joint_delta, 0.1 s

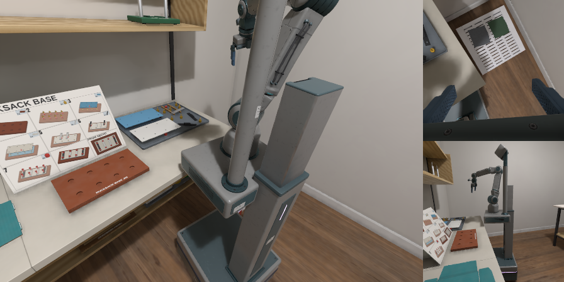R joints -27 -21 -47 117 -30 64 3, 346 -239 397, 17 -28 -94, -25 -94 24, 110. Torso joints 552. Base. Camera -375 513 593, 64 -53 -56, -59 -80 8

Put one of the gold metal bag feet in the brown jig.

R563588579502561444533500 B500500500
